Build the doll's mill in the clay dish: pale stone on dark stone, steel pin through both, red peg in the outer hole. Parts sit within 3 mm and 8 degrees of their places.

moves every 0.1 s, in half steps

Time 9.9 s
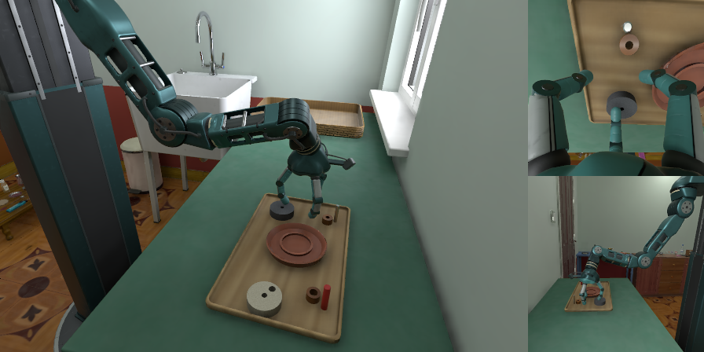C528 R532602407500600500430500429076t500454653i540523653m460523653e456553410

hold
R500498500
R493490500500496500500
R482482501500490500500
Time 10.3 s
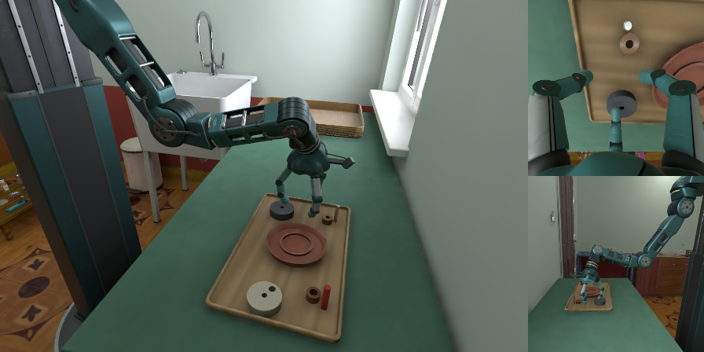C528 R532602407500600500430500428076t500454653i540523653m460523653e456553410

R469486501500480500500
R460494500500468500500
R459500501500462500500
R460504503500462500500
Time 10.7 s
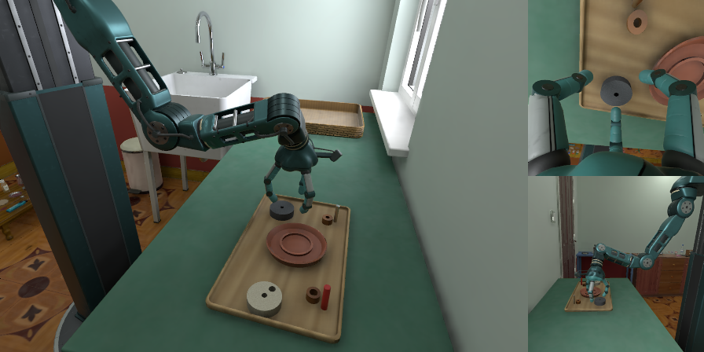C528 R524600407500600500447500415076t500454653i540523653m460523653e452555410

R466510502500466500500
R474516501500474503500
R487512500500486503500
hold
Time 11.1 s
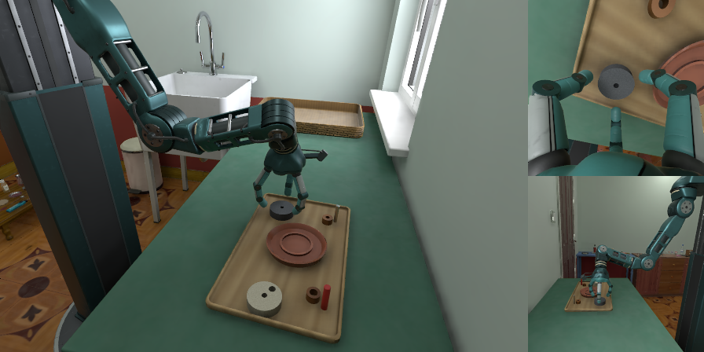C528 R518602407500600500465500406076t500454653i540523653m460523653e450556410

hold
R500500500500500500500
Rt500503500i497499500m503499500
R500508500t500505500i496497500m504497500
R500518500t500505500
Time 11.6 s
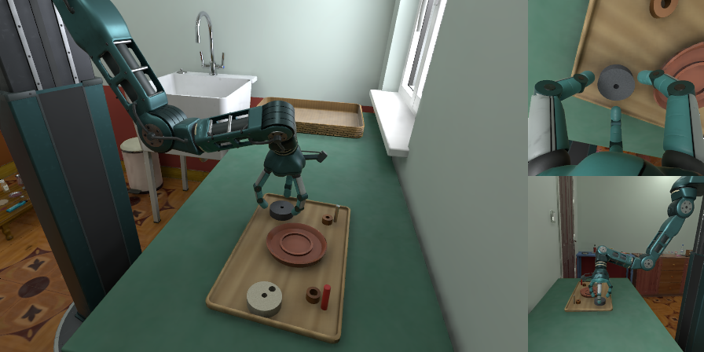C528 R518603407500600500465500406070t500457653i538522653m462522653e450556410

R498522499t500505500i495497500m505497500
R498520499t500505500i495497500m505497500
R500512500t500505500i495497500m505497500
R500504500t500506500i495497500m505497500
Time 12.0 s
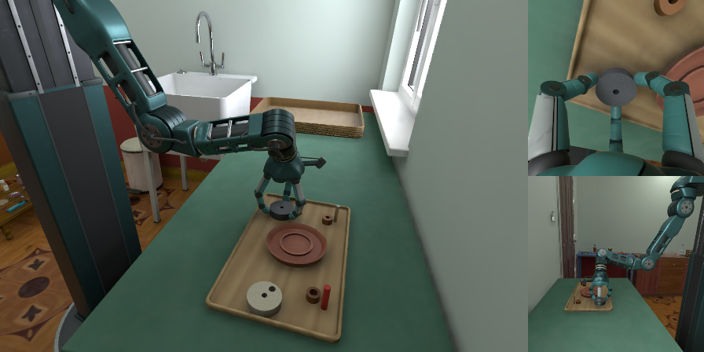C528 R518607407500600500465500406059t500463653i533519653m467519653e449557410

Rt500501500i499500500m501499500
Rt500504499i495497499m505497499
Rt500507498i491495497m509495497
Rt500510497i487493496m512493496
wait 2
R500486500
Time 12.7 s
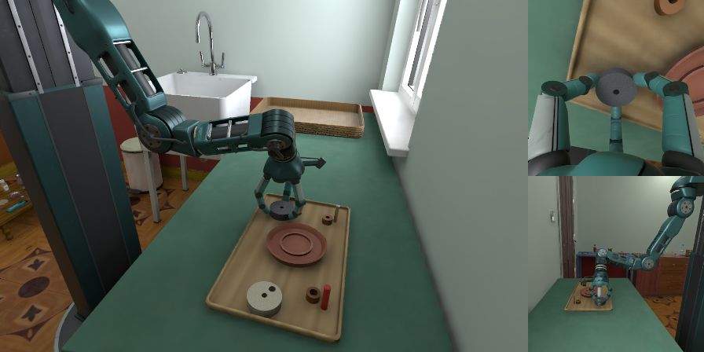C528 R518607407500600500465500406057t500464652i532519652m468518652e449557410

R502472494
R507462470
R512462441500502500500
R515476414500506500500
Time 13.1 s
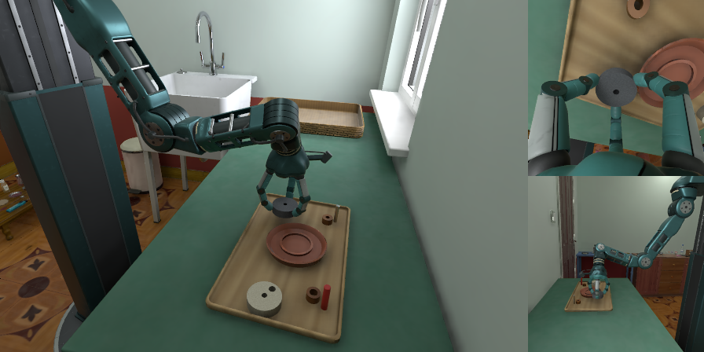C528 R520599399500600500464500407057t500464652i532519652m468518652e452555407

R518492398500506500500
R519500399500504500500
R517504415498504499500
R510508440
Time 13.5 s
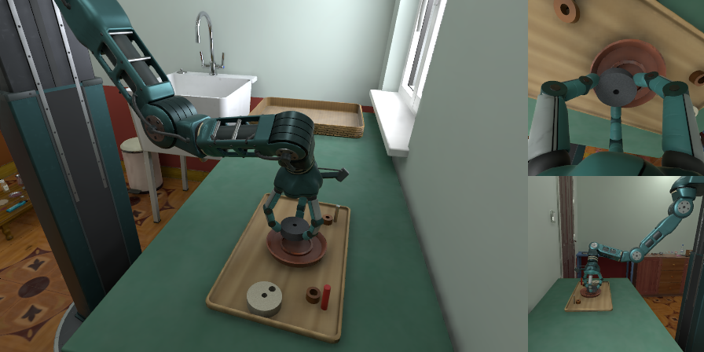C528 R523600379500600500460500408057t500464652i532519652m468518652e458548396

R505512464
R503508482
hold
hold
hold
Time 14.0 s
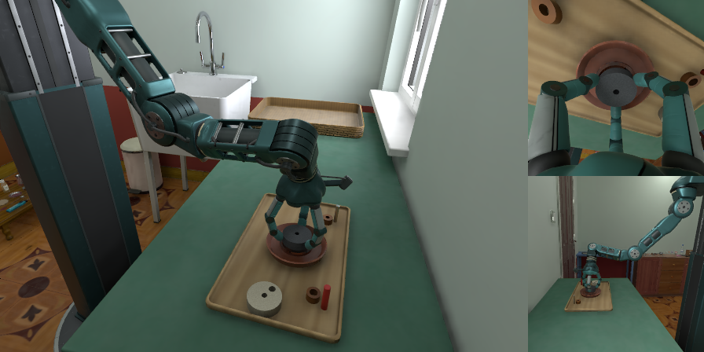C528 R524601375500600500460500408057t500464652i532519652m468518652e460545393

R499504502
R500508503
R502510501
R502508501
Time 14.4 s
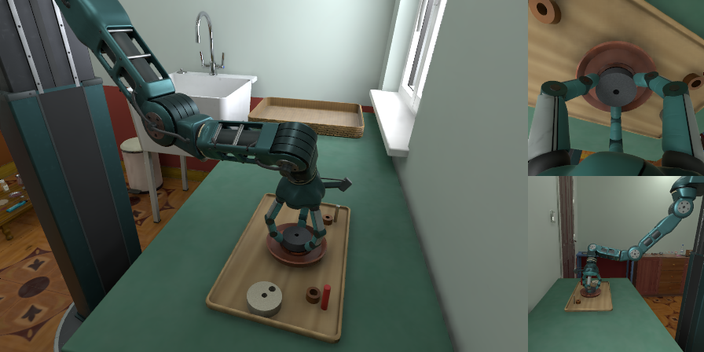C528 R524603376500600499460500408057t500464652i532519652m468518652e460545393

R500508500
R500508500
hold
hold
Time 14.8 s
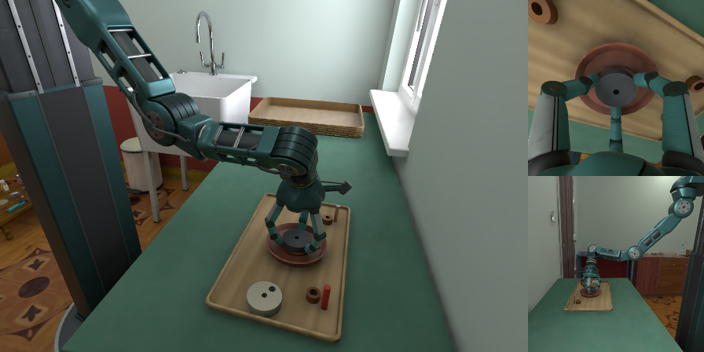C528 R524605376500600499460500408057t500464652i532519652m468518652e460545393

hold
R499502502t500504499i494497499m506497499
Rt500499500i499500500m501500500
Ri501500500m499500500
Rt500499500i501501500m498501500
Rt500498500i502501500m498501500
R498502499t500497500i502501500m498501500
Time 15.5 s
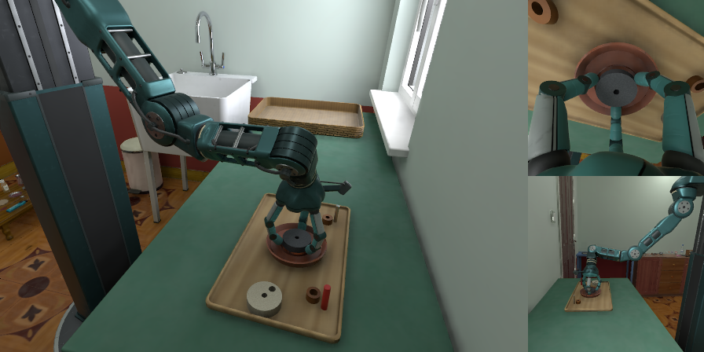C528 R524605376500600499460500408061t500462652i534520653m467519653e460545393

Rt500492500i507504500m493504500
Ri506503500
hold
R502494501t500501500i499499500m501500500
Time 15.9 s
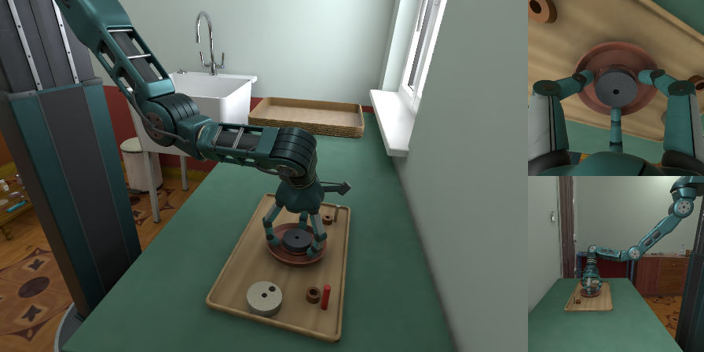C528 R524605376500600499460500408075t500454652i540523653m461523653e460545393

R502480501
R496468489
R486464469
R474470445502498501500
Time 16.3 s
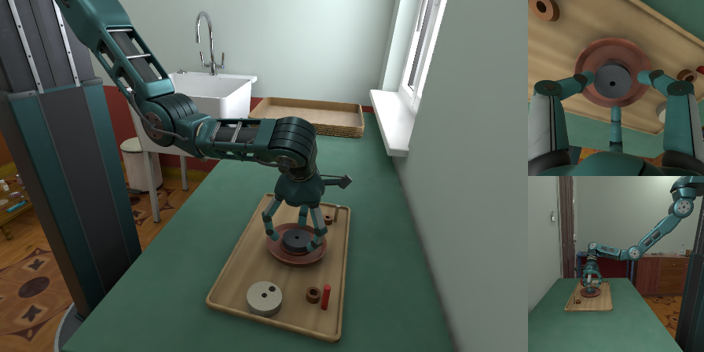C528 R523599373500600499460500408071t500456653i538522653m462522653e459545392

R461484423502494501500
R453496406500492500500
R452500401500490500500
R454504405500492500500
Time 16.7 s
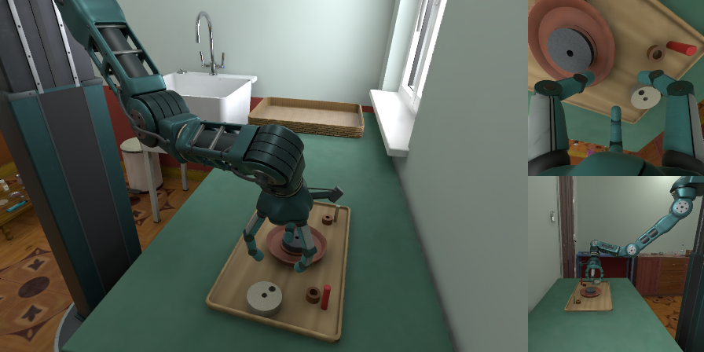C528 R513597354500600500466500406071t500456653i538522653m462522653e457541381

R459510419500494500500
R467518437500494500500
R482522461
R492520481499498502500
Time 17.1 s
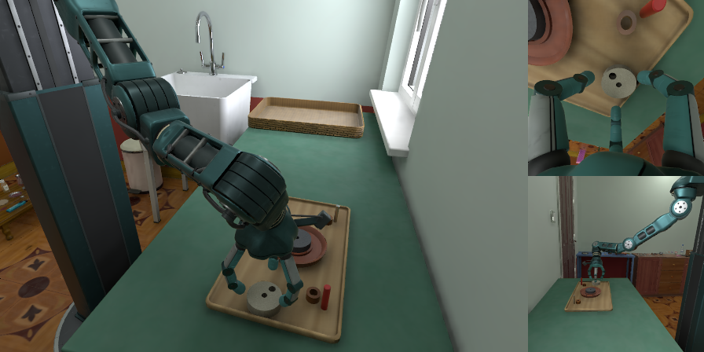C528 R506601340501600501469501405071t500456653i538522653m462522653e457533371

hold
R500502500
hold
hold
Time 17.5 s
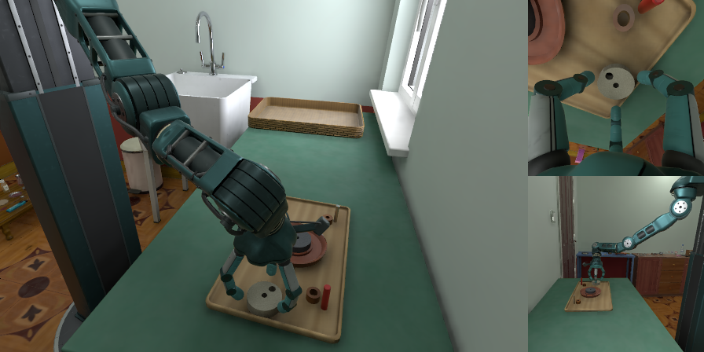C528 R506602340500600500470500405071t500456653i538522653m462522653e457532371

R500510500t500505500i495497500m505497500
R502518501
R502522501t500505500i495497500m505497500
R501520498t500505500i495497500m505497500
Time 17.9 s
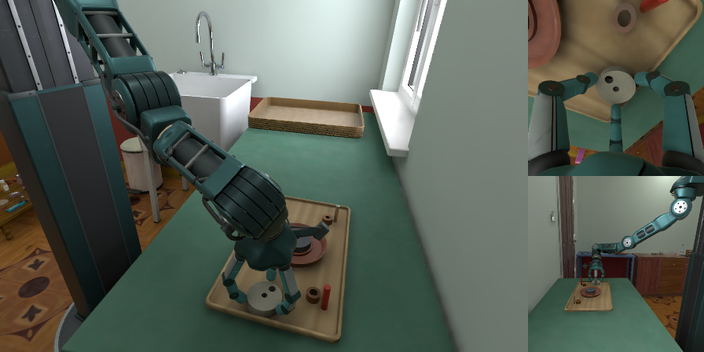C528 R506605340500600500470500405061t500461653i534520653m466519653e458531370

R500512500t500505500i495497500m502499500
R500504500t500502499i497498499m503498499
Rt500505499i493496498m507496498
Rt500508497i489494496m512493496
Rt500509497i488493496m512493496
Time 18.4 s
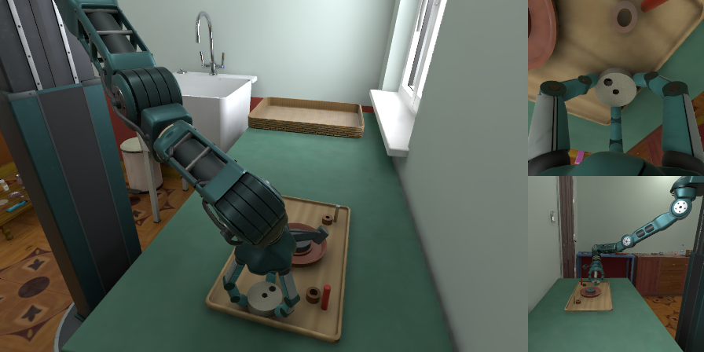C528 R506607340500600500470500405057t500463652i532518652m468518652e459529369

hold
Rt500509498
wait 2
R500488500
R502472504
R509452517500502500500
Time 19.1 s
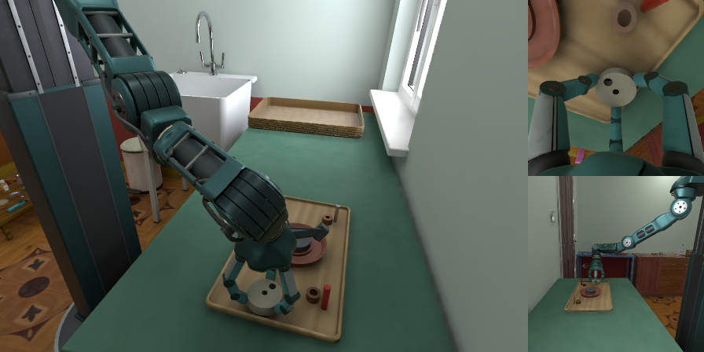C528 R506604340500600500470500405057t500463652i532518652m468518652e458531370

R519444537500504500500
R532458564500506500500
R542480587500508500500
R548494599500508500500
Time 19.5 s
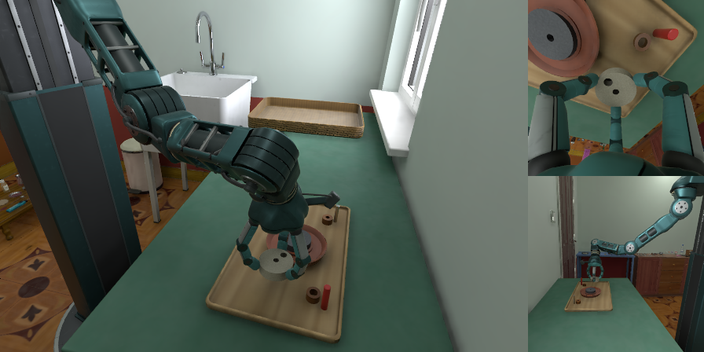C528 R513596352500600500466500406057t500463652i532518652m468518652e457540380

R549500598500508500500
R545504587500508500500
R537506573
R526508552501504498500
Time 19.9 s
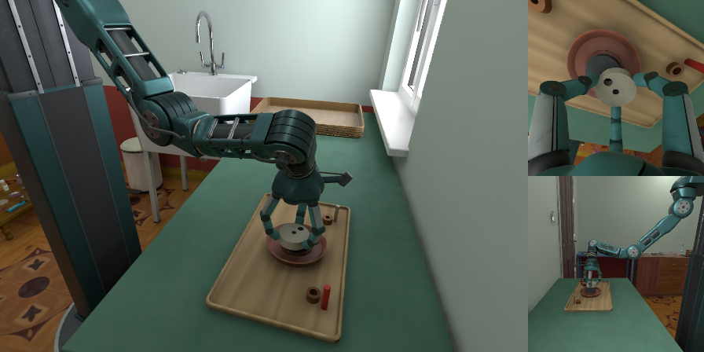C528 R522596372500600500461499408057t500463652i532518652m468518652e460544391

R515510529
R508508513
hold
hold
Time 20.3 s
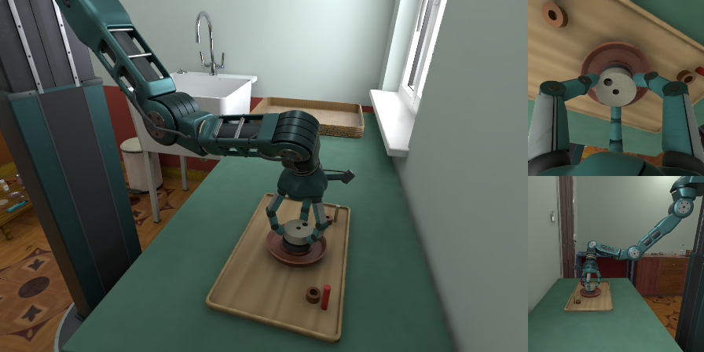C528 R524598376500600500460500408057t500463652i532518652m468518652e460545393

hold
R497504500
R497508500
R498508499
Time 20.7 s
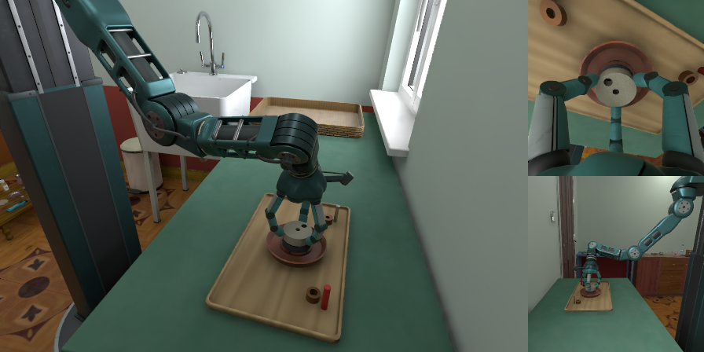C528 R524599376500600500460500408057t500463652i532518652m468518652e460545393

R500506500
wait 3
R500502500t500504499i494497499m506496499
R500504500t500499500i500500501m501500500
Ri501500500m499500500
Rt500499500i501501500m499501500
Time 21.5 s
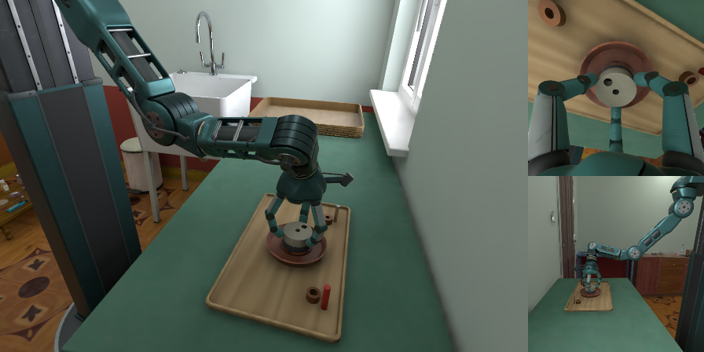C528 R524600376501600500460500408060t500461652i533519653m467519652e460545393

Rt500498500i502501499m498501500
Rt500497500i502501500m498501500
R500496500t500494500i505503500m495503500
R500488500
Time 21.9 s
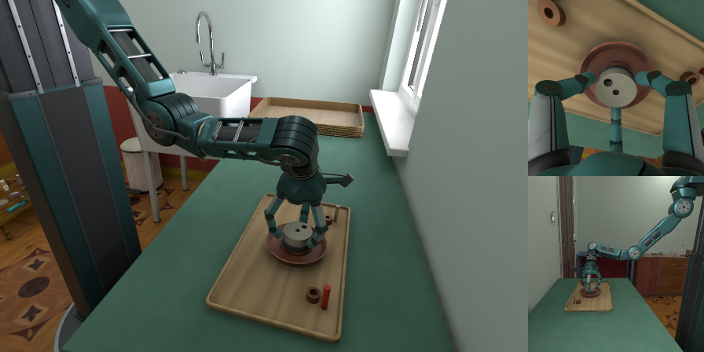C528 R524600376500600500460500408068t500457652i536521653m464521652e460545393

R500478500t500497500
R500472500
R500480500
R500492500
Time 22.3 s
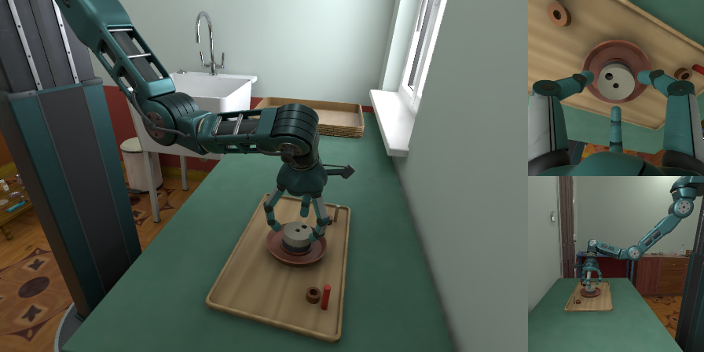C528 R524595376500600500460500408072t500455652i538522653m462522652e460545393

hold
hold
R502490501t500502500i497498500m502499500
R508480506t500508500i492496500m507496500
R523482520500504500500t500512500i489494500m510494500
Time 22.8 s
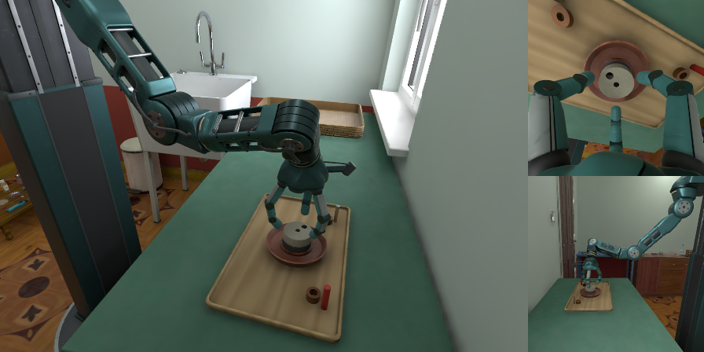C528 R524594376500600500460500408070t500456652i537522653m462522652e461544393

R539490535500508500500t500512500i489494500m510494500
R556494548500512500500t500511500i490494500m510494500
R565498557500514500500t500502500i496498499m503498499
R570500561500516500500t500505499i492495497m508496498
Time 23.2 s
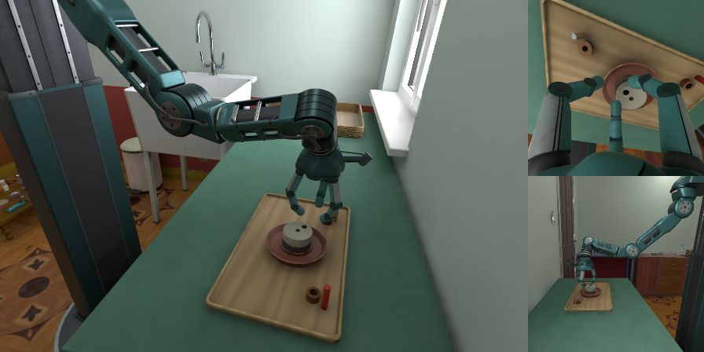C528 R536592386500600500452500412041t500471652i524514653m475515652e467541397

R568502559500518500500t500503500i498499500m503498500
R558504552500514500500t500503500i497498500m503499500
R546508542500510500500t500500501i501501501m499500501
R531512529500506497500t500501500i498499500m501499500
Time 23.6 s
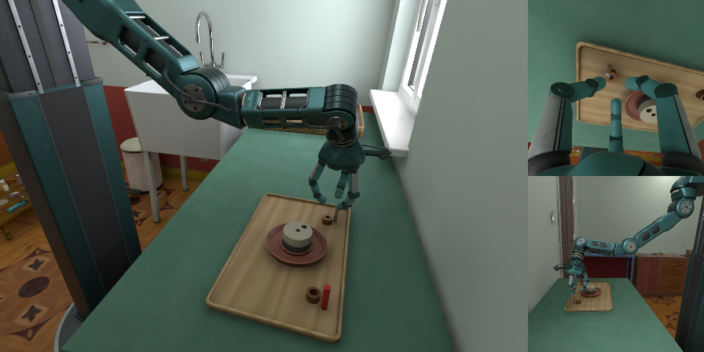C528 R548593397499600500444499417034t500474652i521512652m478513652e476533402

R518514516500504497500t500505499i494497498m506497498
R508510506t500501500i499499500m501499500
Ri502501501m499501501
hold
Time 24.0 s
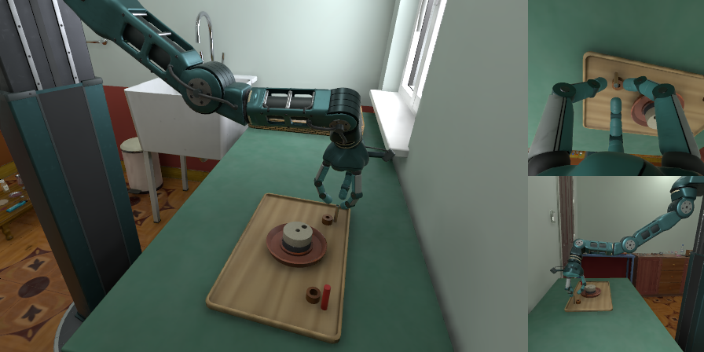C528 R551595399500600500442500419030t500475652i519511652m480512652e477532403

Ri503502501
R500502500t500502500i498499500m502499500
R500510500t500505500i496497500m504498500
R500516500
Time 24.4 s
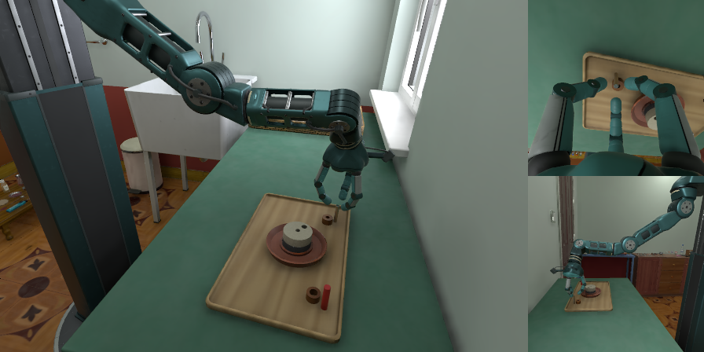C528 R551596399500600500442500419029t500477652i520511653m480512652e477532403

R500520500t500505500i496497500m504498500
R500520500t500505500i495497500m504498500
R500514500t500505500m504498500
Rt500505500i495497500m504497500
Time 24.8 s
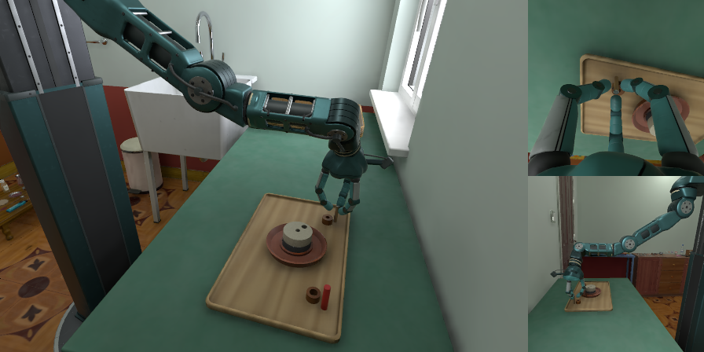C528 R551599399500600500442500418019t500483652i515509653m484509652e478531403

Rt500505500i495497500m504497500
Rt500505500i495497500m504497500
Rt500505500i495497500m505497500
Rt500505500i495497500m505497500
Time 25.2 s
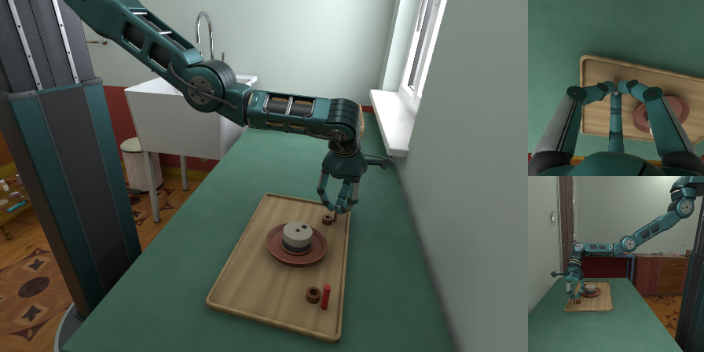C528 R551600399500600500442500418007t500489653i509505653m489506653e478531403

Rt500502499i496498498m503498498
Rt500506496i490494493m509495494
Rt500511493i485491489m515491490
Rt500512492i484490488m516491489
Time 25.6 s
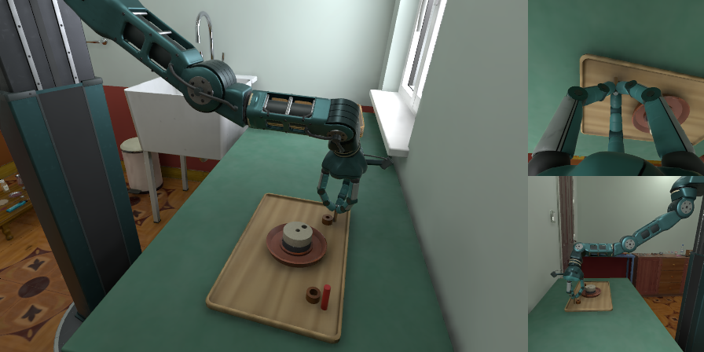C528 R551600399500600500442500418003t500490652i508504652m490506652e478531403

Rt500512494i484491490
Rt500511494
R500496500
R500486500
